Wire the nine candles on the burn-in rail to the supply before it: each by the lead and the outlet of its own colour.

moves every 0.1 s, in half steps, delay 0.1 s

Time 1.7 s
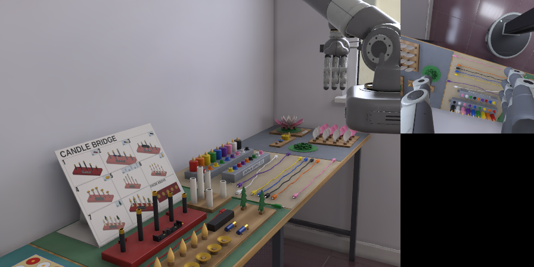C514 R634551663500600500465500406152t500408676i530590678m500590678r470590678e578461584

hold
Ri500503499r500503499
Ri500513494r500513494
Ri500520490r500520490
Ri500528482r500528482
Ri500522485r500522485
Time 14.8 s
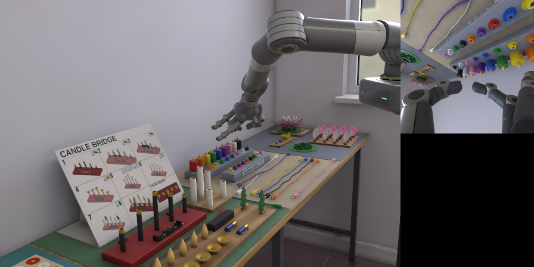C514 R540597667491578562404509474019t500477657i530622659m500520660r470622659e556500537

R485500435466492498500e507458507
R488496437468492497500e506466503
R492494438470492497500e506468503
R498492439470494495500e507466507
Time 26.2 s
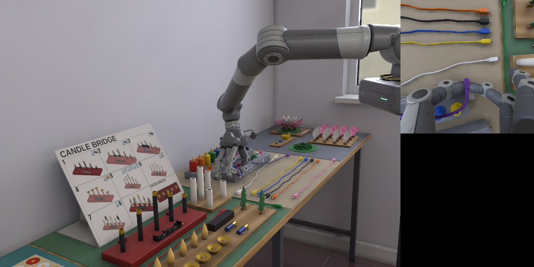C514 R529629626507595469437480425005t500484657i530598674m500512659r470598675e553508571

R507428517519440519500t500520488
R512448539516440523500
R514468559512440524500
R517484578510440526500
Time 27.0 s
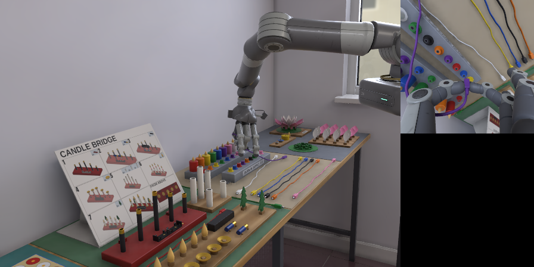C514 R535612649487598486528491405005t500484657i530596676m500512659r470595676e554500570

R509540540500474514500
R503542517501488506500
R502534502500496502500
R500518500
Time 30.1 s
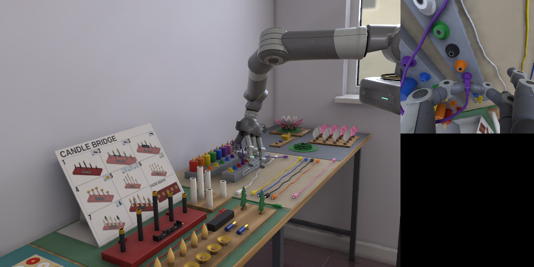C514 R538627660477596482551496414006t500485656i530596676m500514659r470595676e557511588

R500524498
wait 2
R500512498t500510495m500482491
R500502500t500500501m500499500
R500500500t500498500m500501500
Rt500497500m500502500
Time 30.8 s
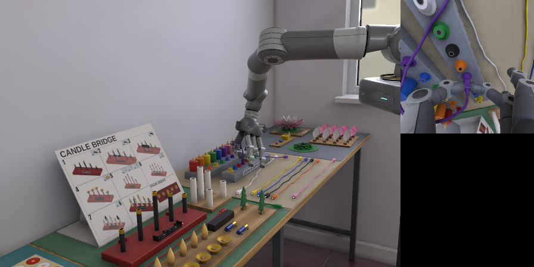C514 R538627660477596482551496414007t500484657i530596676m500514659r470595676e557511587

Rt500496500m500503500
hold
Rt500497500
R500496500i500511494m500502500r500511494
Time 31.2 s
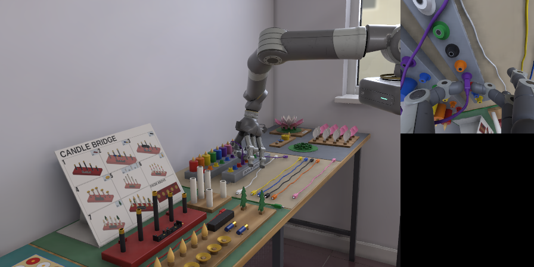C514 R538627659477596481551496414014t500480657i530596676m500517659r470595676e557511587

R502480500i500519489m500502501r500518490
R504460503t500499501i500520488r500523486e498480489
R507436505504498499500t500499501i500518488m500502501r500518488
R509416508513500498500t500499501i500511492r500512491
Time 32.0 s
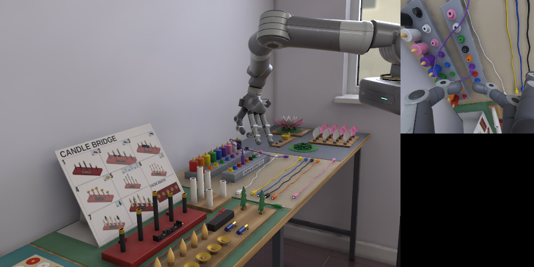C514 R543600663479598505552515416019t500478658i530623658m500520660r470620661e554498570

R596498581502492486500e507520566
R596504579500492486500i500501499r500505496e511524577
R593506571500492488500r500501498
R593514571500494488500
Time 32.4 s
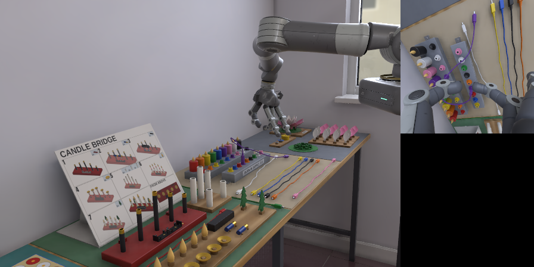C514 R563599680488599506558512419019t500478658i530624657m500520660r470625657e556501581

R591530572496492485500r500501499
R584540567491492482500r500505496
R570546554487492484500r500505496e538550588
R556546542484494485500
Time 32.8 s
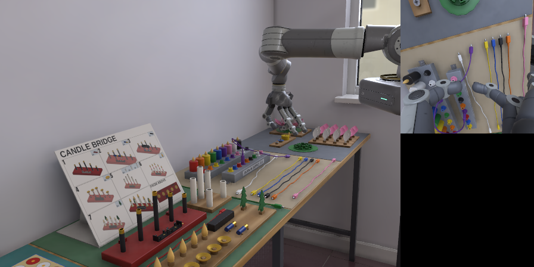C514 R583606695500600500563500423019t500478658i530624657m500520660r470624658e562508600

R536536528488496490500
R520524516495498495500
R509510506498500498500
R502502500500500498500
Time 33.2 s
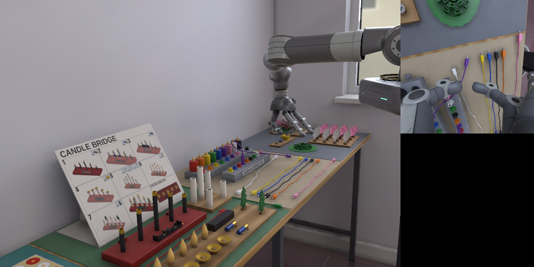C514 R590613701506599492565490425019t500478658i530624657m500520660r470624658e569516613

hold
hold
R508514501502508502500
R515532505504520503500
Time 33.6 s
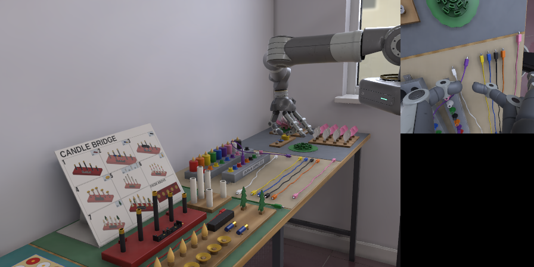C514 R590614701507599492565490425019t500478658i530624657m500520660r470624658e569516613

R523554506508532503500
R525568506509540506500
R521568506507532505500
R515560505504518503500e512538510
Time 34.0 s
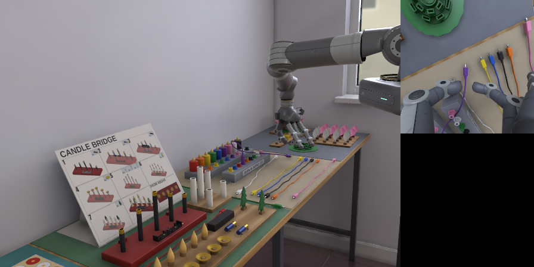C514 R596626702502600496544495410019t500478658i530624657m500520660r470624658e571521615

R506544501e508534503
R500528500
R500512500
R502504500
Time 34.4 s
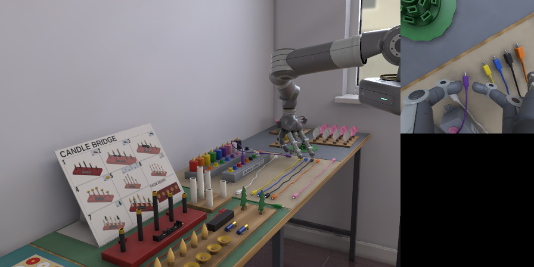C514 R597635703501600496540496408019t500478658i530624657m500520660r470624658e573528617

hold
hold
hold
R494516497t500505500m500495500r500501499
R490530496500502500500
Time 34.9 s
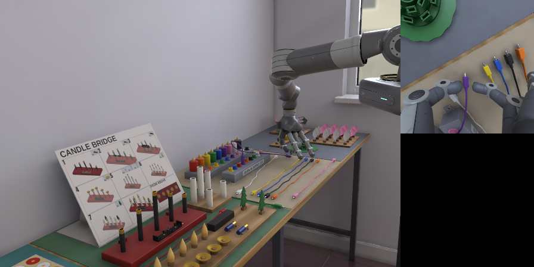C514 R597636703501600497540497408019t500478658i530624657m500520660r470624658e573528617

R492530497m500495500
R498520498t500504500m500495500
R502510500t500498500m500498500
R500504500t500500499i500499501m500498498r500501499
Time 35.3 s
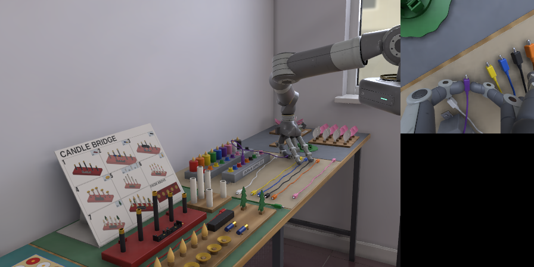C514 R595641702501600496539496408009t500482658i530624657m500515661r470623659e574531617

R500502500t500501498i500496503m500495497r500498501
Rt500504498i500493506m500493496r500494505
R500496500i500492506m500494497r500492507
R500488500500498498500i500492506m500493497r500492506
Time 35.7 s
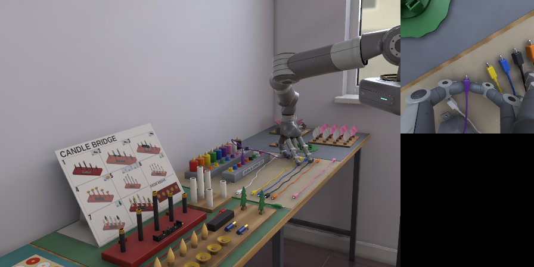C514 R596642702501600496539496408008t500482657i530620660m500513659r470618663e574531617

R500472502501494496500t500504498i500492506r500492506
R498456500499488492500i500492505r500494504
R488440498496480487500i500492505r500495504
R472436499495472483500i500492505r500497502
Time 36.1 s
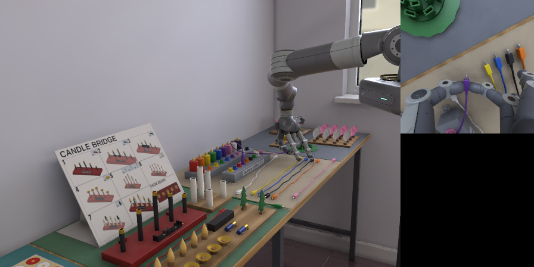C514 R595634702506600496545494411007t500482657i530610667m500513659r470609669e572529616

R439454500495468479500i500493504r500497502
R413478499495468479500i500494504
R415500500497472481500i500494504e496524485
R431512498498478486500i500494503e502530490
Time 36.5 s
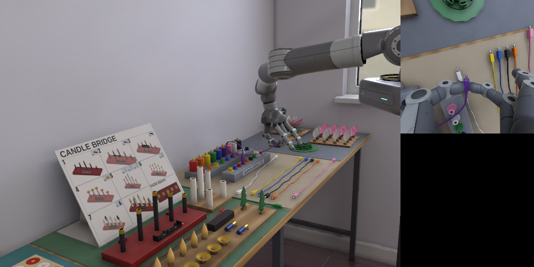C514 R581626702521598496563483424007t500482657i530603672m500513659r470606671e569527611

R458522495499488492500i500493504
R480524497
R496518499
R500506500
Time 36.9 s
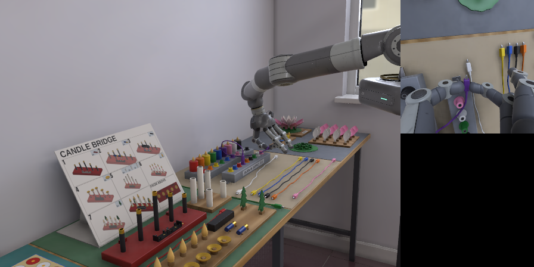C514 R573630702528596497568479430007t500482657i530596676m500513659r470606671e570532611

hold
hold
hold
R500508500505500497500
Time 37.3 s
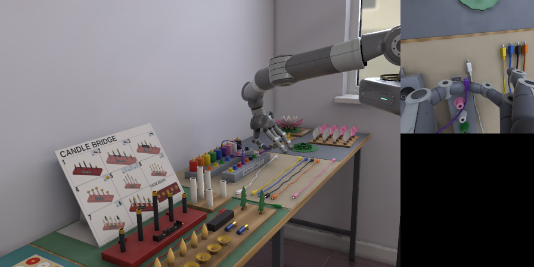C514 R573630702527596498568479429007t500482657i530595676m500513659r470606671e570533611

R500518500507498493500
R500524500508496491500
R500524500510498491500
R500522500510498491500
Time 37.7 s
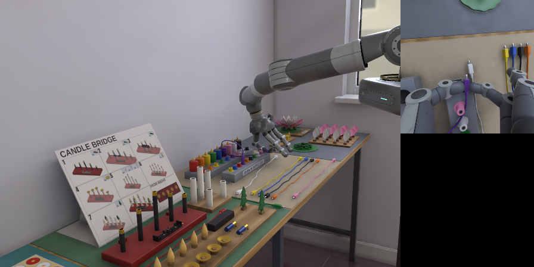C514 R574634702532595503568479429007t500482657i530595676m500513659r470606671e570536609

R500518498507498493500
R498510500505498497500
R500504500
hold
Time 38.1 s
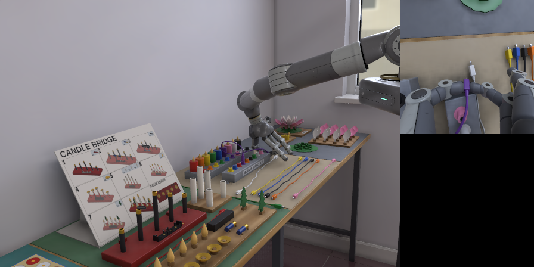C514 R574637702536593507568480429007t500482657i530595676m500513659r470606671e569540606

hold
hold
hold
hold
hold
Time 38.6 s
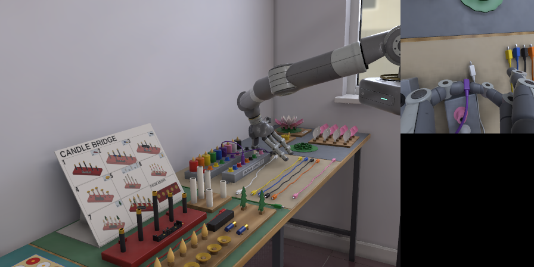C514 R574637702535593507568480429007t500482657i530595676m500513659r470606671e569540606

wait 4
Rt500506498i500502499m500490495r500501499
R500496500t500512494i500505497m500481489r500503498
R504482503500504500500t500518489m500472480r500502498
R505462505497510504500t500519488i500501499m500471479r500499501
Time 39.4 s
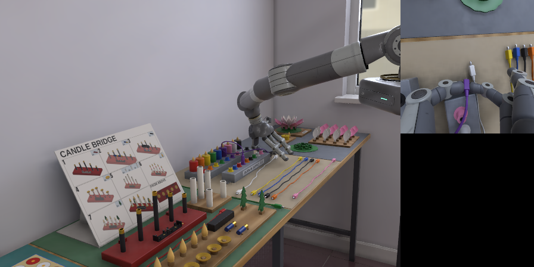C514 R574637702535593507568480429006t500483657i530597676m500512659r470607671e569540606

R505432505491526515500t500519488i500498501m500471479r500497502
R502408502487542526500i500497502r500495503
R482406497488554534500i500497502m500470479r500499500
R459420489488560536500r500499500
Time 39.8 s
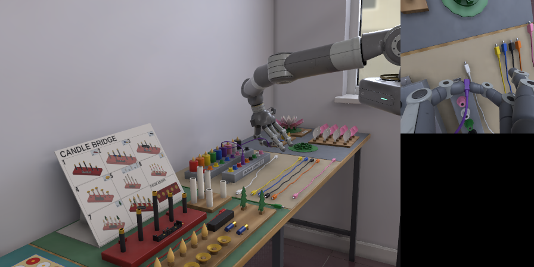C514 R574624703526597497555483419005t500484657i530597675m500512659r470605672e569527611

R424450479491560539500i500498501r500498501
R399480473495558540500r500496502e493452491
R386494466500556538500e481464470
R384498466504554537500r500497502e472468453
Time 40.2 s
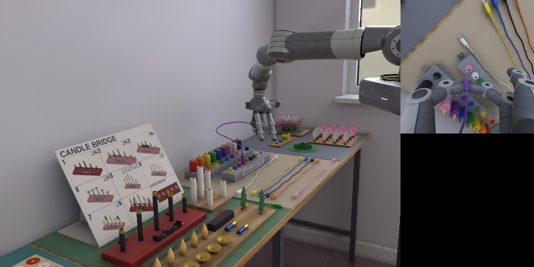C514 R558612698492599488518489402005t500484657i530595676m500512659r470602673e569511614

R386498466508552538500r500497501e466474439
R396508468510548534500
R429532478508532522500
R467556490504514511500t500519488r500497501
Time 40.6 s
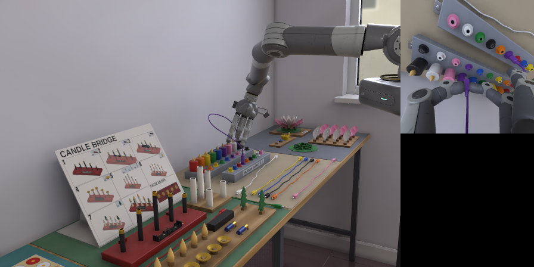C514 R533612692463593501481494402005t500484657i530595676m500512659r470598675e562506601

R492554501501504504500
R500536502
R502518498
hold
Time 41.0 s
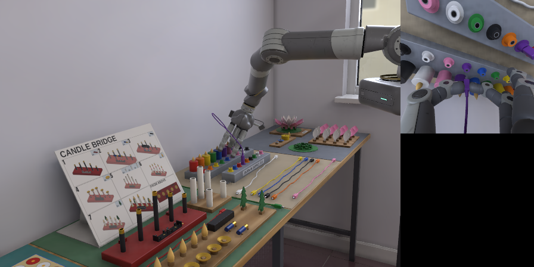C514 R528623691459591506474494403005t500484657i530595676m500512659r470596676e562512600

R500500500
hold
hold
hold
hold
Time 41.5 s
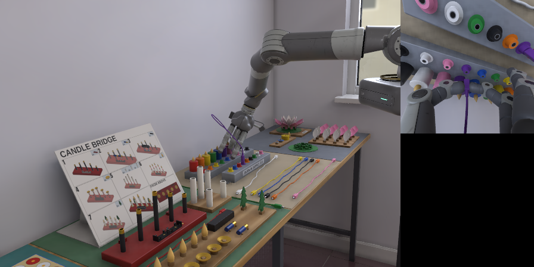C514 R528623690459591506475495403005t500484657i530595676m500512659r470596676e562512600

R500502500
R502506498502500502500
R502510498503502505500
R502512498501502504500
R502510498500500502500
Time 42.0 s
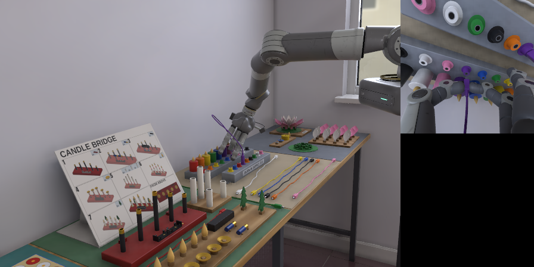C514 R528625690457590507474495403005t500484657i530595676m500512659r470595676e562513600

R502510500
R500510500
R500510500
R500512500
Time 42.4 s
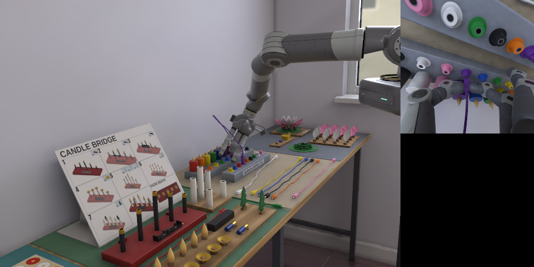C514 R529627690457590507474495403005t500484657i530595676m500512659r470595676e562514601

R500514500
R500516500
R500520500
R500522500
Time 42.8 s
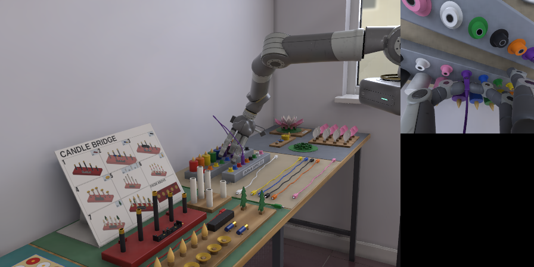C514 R529628690457590507475495403006t500484657i530595676m500513659r470595676e562515601

R500522500
R500516500
hold
hold
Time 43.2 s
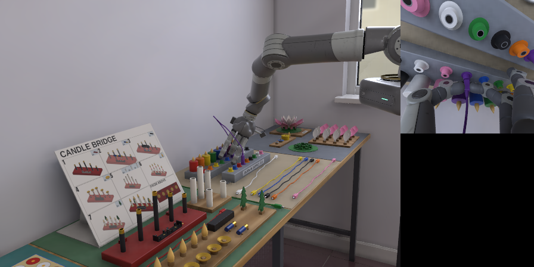C514 R529629690457590507475495403006t500484656i530595676m500513659r470595676e562516601

hold
R500508500t500512494m500480489
R500502500t500502499m500496499e498508498
R500500500t500499500m500501500e498506498
Rt500497500m500502500
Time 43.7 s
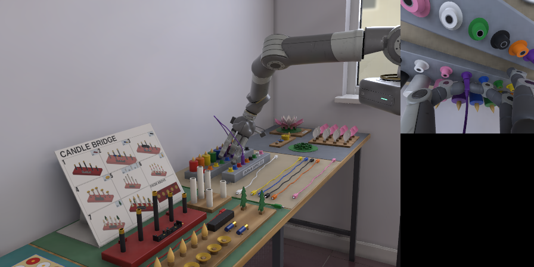C514 R529629690457590507475495403007t500483657i530595676m500513659r470595676e562516601

Rt500496500m500503500
Rt500495500i500505497m500505500r500505497
Rt500495500i500517491m500506500r500516491
Rt500498501i500517491m500504501r500520488
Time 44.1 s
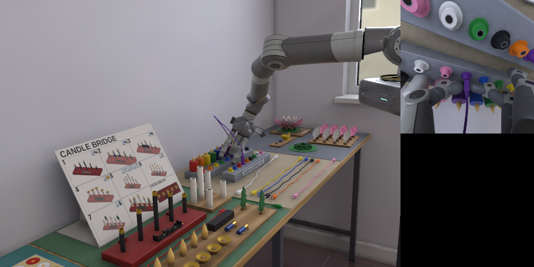C514 R529629690457590507475495403015t500479657i530597675m500517659r470597675e562516601

Ri500516490r500519488
R502488500i500513491r500515489
R504468499i500511491
R511444498505500497500i500509492r500506495
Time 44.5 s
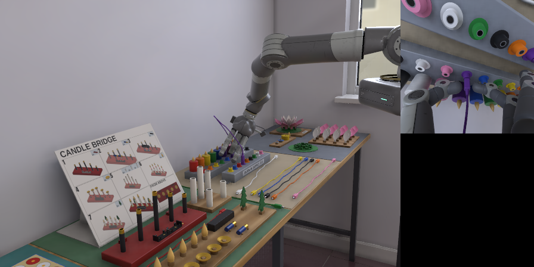C514 R529627690457590507474495403020t500478658i530617663m500521660r470620661e562515601

R514426498509500493500
R511422498525500484500i500503497r500502498e474452427
R507426497543502471500i500502498e466456389
R503430494555506463500e468468365
